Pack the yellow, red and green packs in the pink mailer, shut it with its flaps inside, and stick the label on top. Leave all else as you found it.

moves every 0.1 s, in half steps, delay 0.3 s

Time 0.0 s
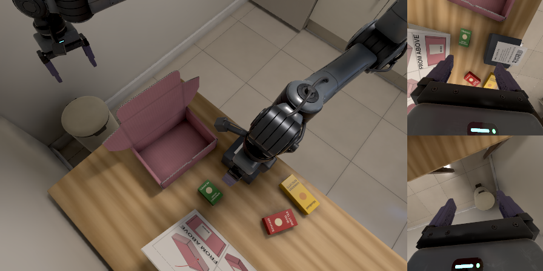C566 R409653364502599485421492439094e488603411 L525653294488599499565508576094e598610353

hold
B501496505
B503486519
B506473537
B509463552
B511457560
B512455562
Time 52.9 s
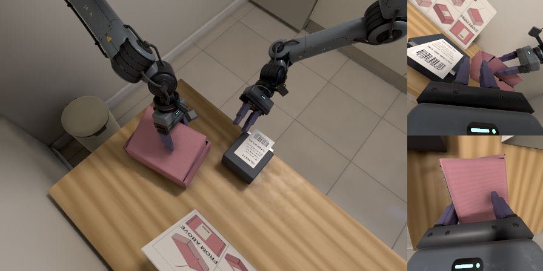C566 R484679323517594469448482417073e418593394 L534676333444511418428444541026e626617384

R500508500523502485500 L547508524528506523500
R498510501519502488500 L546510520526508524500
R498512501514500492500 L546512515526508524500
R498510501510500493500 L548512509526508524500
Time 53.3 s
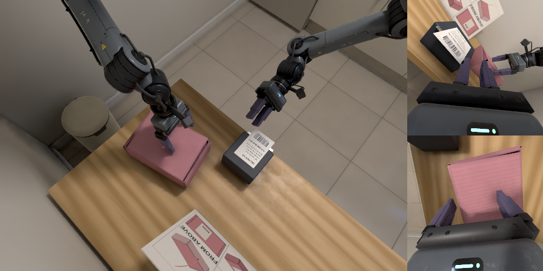C566 R485682325527595485447501415094e421593390 L543678339438517423441426532026e637611384

L547512503526508524500
R498488499 L546514495526508526500
R491468497501500498500 L544514487526506526500
R471448479492500494500 L534512480528508523500
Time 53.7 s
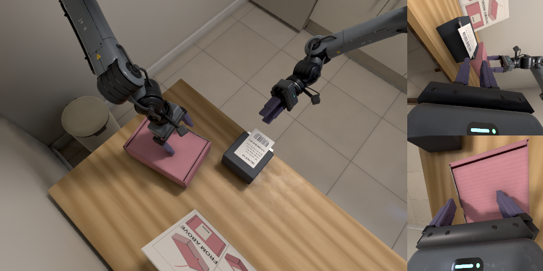C566 R485683325532594493447511416093e423593388 L555681342429519432460410517026e644605381

R450440467482502495500 L522508475526508524500
R441438461477502494500 L501504475523506520500
R442442461477500492500 L485502477520504517500
R453454468482500495500 L485500486511502509500
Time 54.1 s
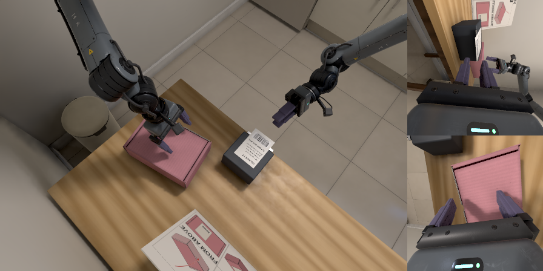C566 R481675322534593489447509415094e417589391 L562683339423519439476403501026e648601377

R468468478486500496500
R485484490 L502500499
hold
hold
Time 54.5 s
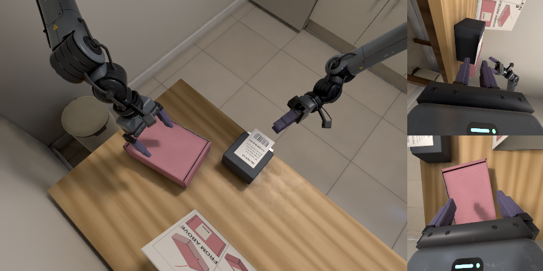C566 R469663315538589475447498415094e410584397 L560684335420517443486402490026e648601375

hold
hold
hold
L485502490
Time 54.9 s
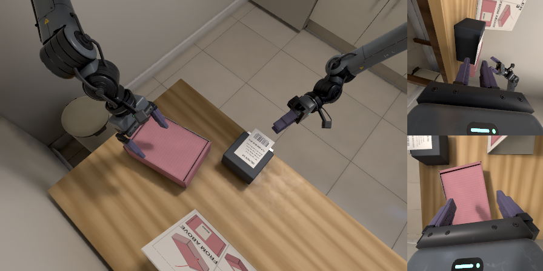C566 R468662314539588473447497415094e410583397 L561684335420518443485402490026e648601375

L471504479
L463504473
L463504473
L466504477
L471502481
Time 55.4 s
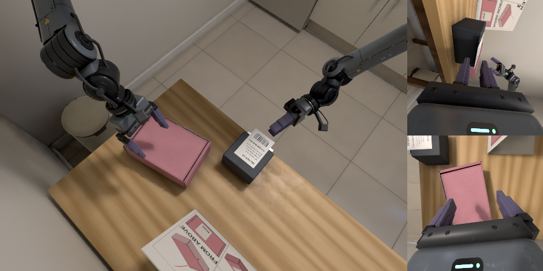C566 R468662314539588473447497415094e410584397 L555684331420517443486402490026e646603373

L484500488
hold
L500500500
L501500502501500502474
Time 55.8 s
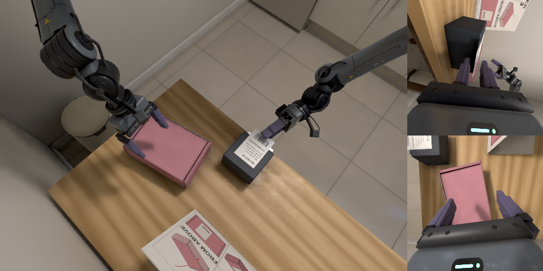C566 R468662314538588473447497415094e410584397 L549685327420517443485402490026e643606371

hold
hold
hold
hold
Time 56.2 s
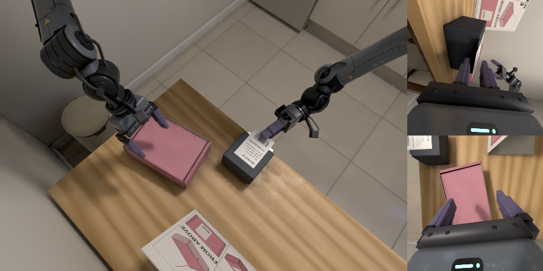C566 R468662314539588473447497415094e410584397 L549685327420517443486401490012e643606371

hold
hold
hold
R497500497500500500460 L504490505
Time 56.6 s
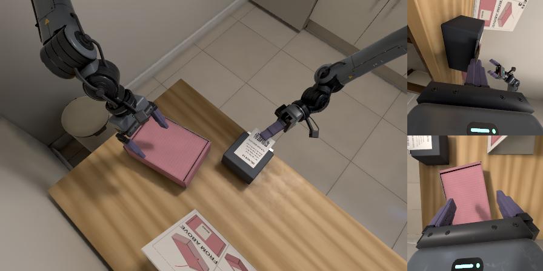C566 R468662314539588473447497415094e410583397 L549684327419515443488401491000e643606372

R496500493500500500460 L505468509e528472481
R497500490500498500460 L498442513
R497500488500496500500 L482432510499498498500
R495498489 L449440511499496498500
R493500490500498500460 L422454511500494500500
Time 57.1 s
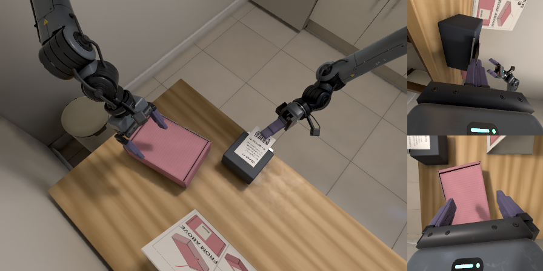C566 R468662313539588473448497415094e410583396 L549677328420517443486401490000e647602369

R493500492500498500462 L404474508501492502500
R496500493500498500500 L399492503500492500500
L399500503500494500500
L399502503500494500500
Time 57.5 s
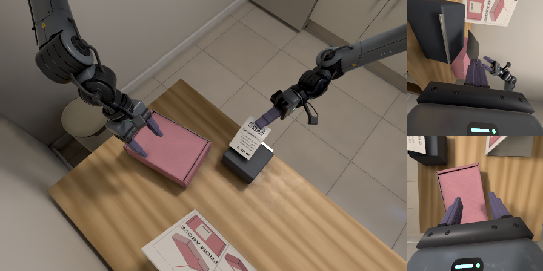C566 R466662311539588474449497414054e411583394 L537667330422517440486402490000e644605370

L399502505500494500500
L397502506500494500500
L399502503500492500500
L399502503500492500500
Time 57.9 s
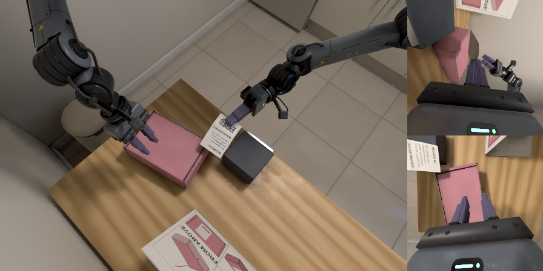C566 R466662310539588474450497414030e411583394 L511667331426517436487401489000e628617376

L399502503502494499500
L403502504502494499500
L420500503500494500500
L442500503500496500500
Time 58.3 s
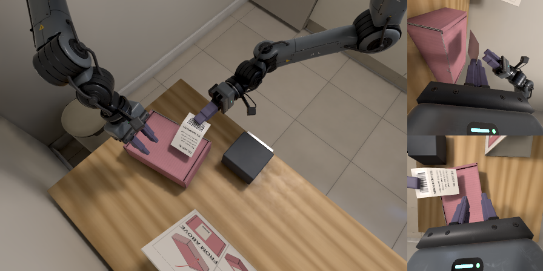C566 R466662310539588474450497414030e411583394 L488668332429517432488401488000e606625381

L471502500
hold
hold
hold
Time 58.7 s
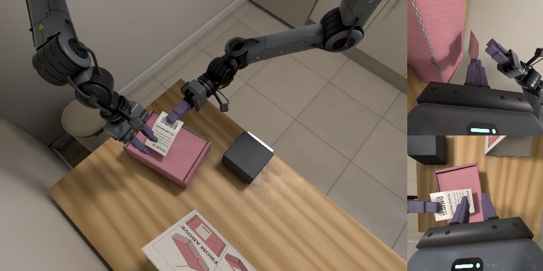C566 R466662310539588474450497414030e411583394 L475668332431517429488401488000e592627384

R501522502497500503500 L501518502
R501548504495500504500 L500534500
R504566505495500504500 L500540500
R501570504495500504500 L500538500
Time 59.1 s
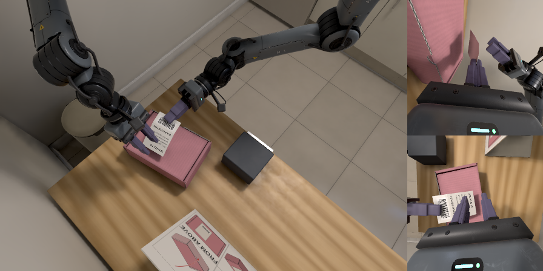C566 R466664310539588473450496414030e411583394 L475669332431517429488401488000e591627384

R501562504494500502500 L500534500
R503552503 L501530502
R501538504 L501518502
R500524500 L502506499499500498512
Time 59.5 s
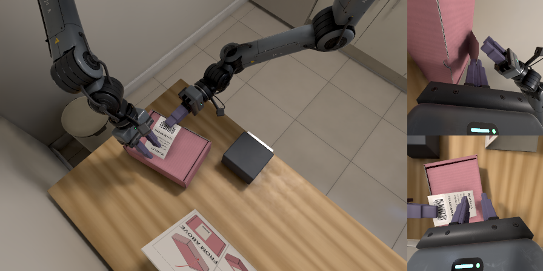C566 R467678311537588470450492414030e414589396 L475678332431517429488401488000e587627384

R500512500 L499500498
hold
hold
hold
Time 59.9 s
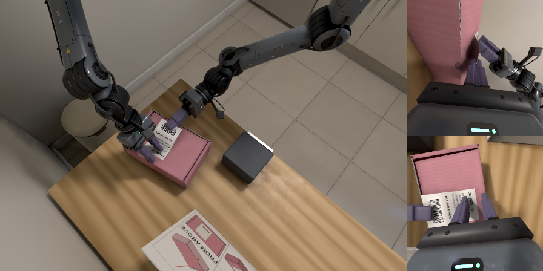C566 R467683311537588470450491414030e416591396 L475680332431517429488401488003e586627384

hold
hold
hold
L502500501
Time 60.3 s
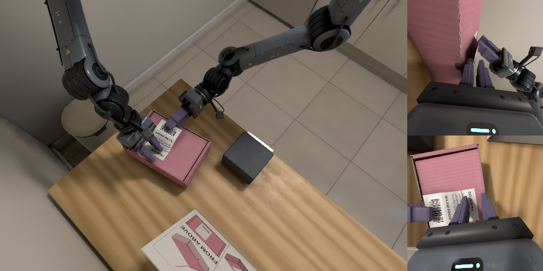C566 R467683311537588470450492414030e416591395 L475680332431517429488402488012e586627384

hold
hold
L502500499
hold
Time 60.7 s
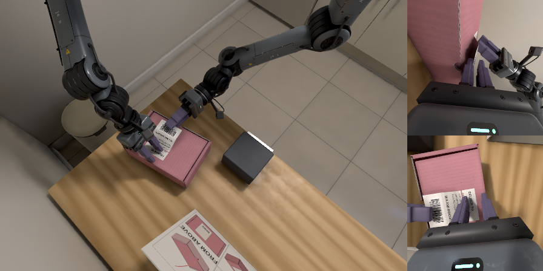C566 R467683311537588470450492414030e416591395 L475680332431517429488402488012e586627384

hold
L507500502
L511500507
L513500515
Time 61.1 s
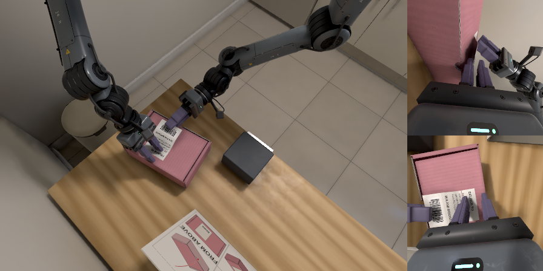C566 R467683311537588470450492414030e416591395 L475680332431517429488402488012e586627384

L516500518
L523500522
L529496527
L541490538e541496511
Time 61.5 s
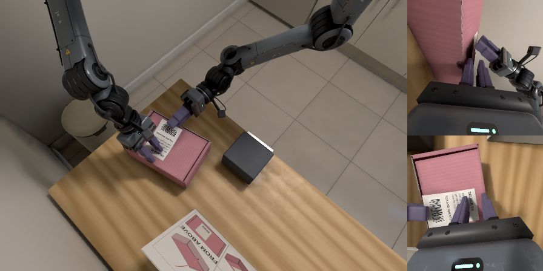C566 R467683311537588470450492414030e416591395 L478680335431517429488402488012e589627386

R500508500 L554482542500500500540
R501494502502500499500 L563468537500500500540
R504480507 L562458525501498502540
R519470530 L548460513501500502540
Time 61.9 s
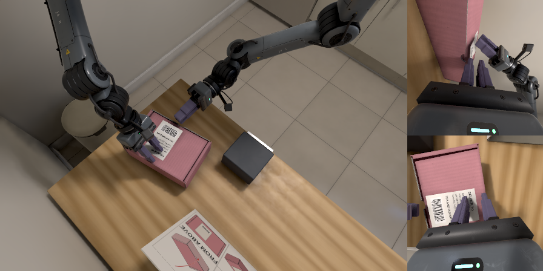C566 R467683311537588470450492414030e416591395 L485678341431518429487402488012e598626388

R531474555 L531470505498500501540
R540492570502500499500 L515484502498500501540
R538508566 L504496501500500500540
R523518541500500500500 L499500498500500500540
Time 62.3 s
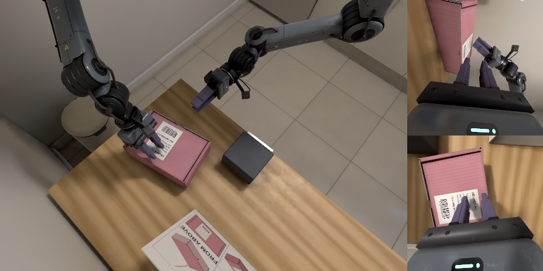C566 R470678316538588471450493414030e413590400 L497670346431518429488402487039e611623389

R509526516 L499500498500500500540
R501528504 L499500498500500500532
R502524499
R500516500507500496500 L500500500
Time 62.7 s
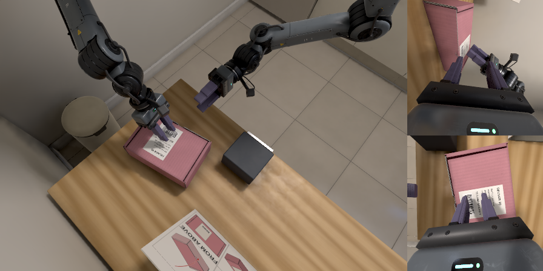C566 R476681327537588471450493414030e412592406 L498669346431518429487402487076e612623389

R500512500513500494500
R500510500509500495500
hold
hold
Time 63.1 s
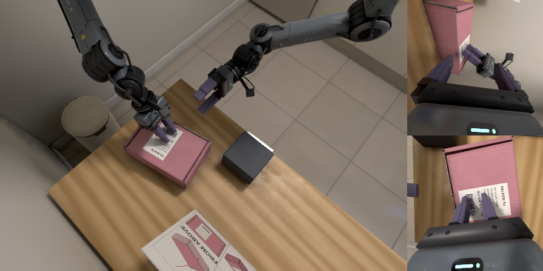C566 R476684327540588474450497413030e413593404 L498669346431518429487402487094e612622389

hold
R501488502501500502500
R499464504499500502540
R491434513496500501540
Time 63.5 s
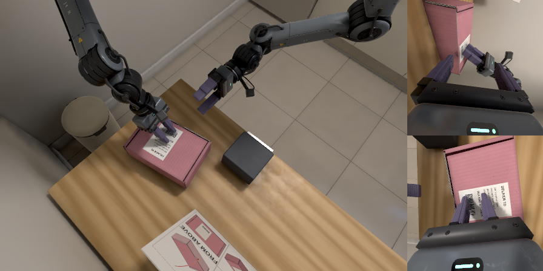C566 R476683327541588476450500413030e413593403 L498669346431518429487402487094e612623389

R483420526496500501540
R476418538499500502540
R476424545500500500540
R478438538502500499540
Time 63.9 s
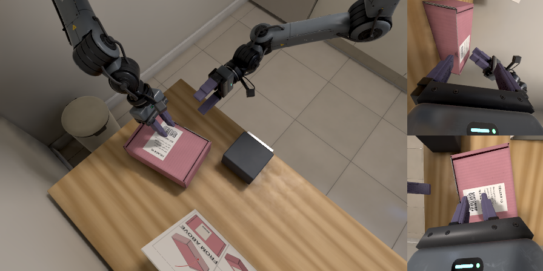C566 R474671330539588474450497414030e408587408 L498669346431518430487402487094e612623389

R483456528502500499537
R494478514
R499494504
hold
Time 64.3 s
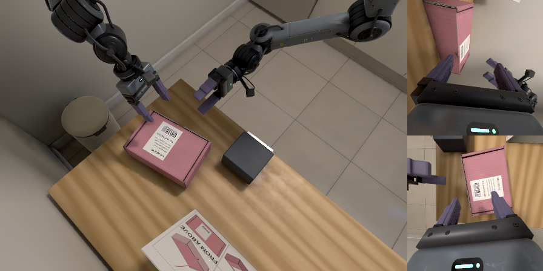C566 R469657339539588474450497414086e401579416 L498669346431518430487402487094e612623389

hold
hold
hold
hold
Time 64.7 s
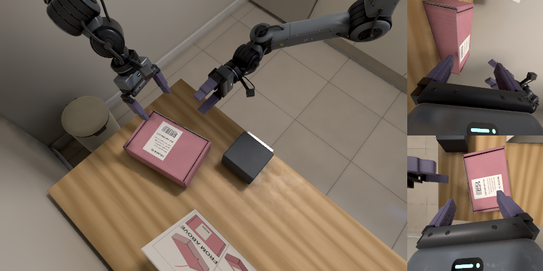C566 R469656339539588474450497414094e401579416 L498669346431518429487402487094e612623389

hold
hold
hold
hold
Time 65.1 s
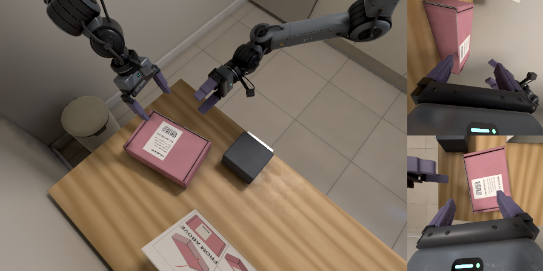C566 R469656339539588474450497414094e401579416 L498669346431518429487402487094e612623389

hold
